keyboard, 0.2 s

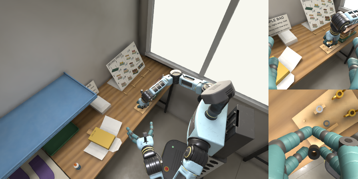R 48 1142 739, -16 95 27, 95 7 29, 0, tips 19 -8 131, 19 5 131, -19 17 131, -19 -14 131. L 21 828 380, -23 32 92, 97 1 24, 112, tips 19 66 131, 19 -66 131, -19 -66 131, -19 66 131. Base. Camera 1231, -1 78 62, 100 1 0

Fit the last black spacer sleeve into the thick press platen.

R> d15 r35 w25 k4 q1 j4
